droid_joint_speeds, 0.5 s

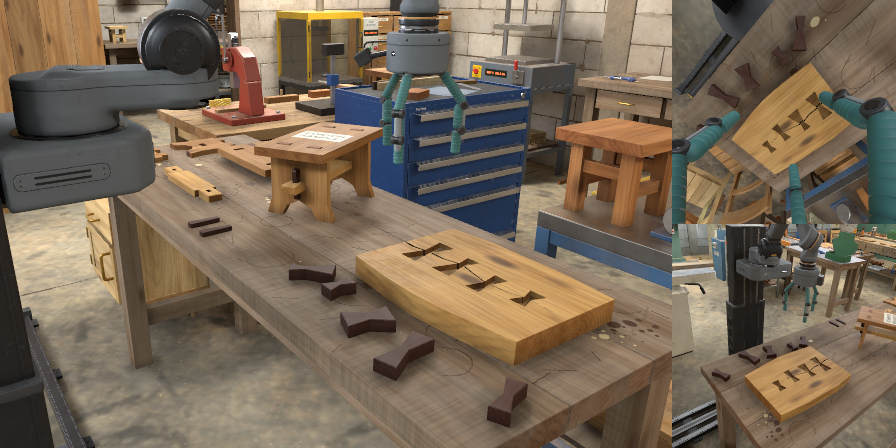R joints 17 -2 30 99 -16 59 -30, 575 -139 272, 0 0 -100, 0 100 0, 128. Torso joints 899. Base. Camera -117 -934 534, 52 78 -35, 83 -56 0

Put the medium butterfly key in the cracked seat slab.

[0.00, 0.00, 0.00, 0.01, 0.00, 0.00, 0.00, 0.00, 0.000, -0.001, -0.145, -0.215]
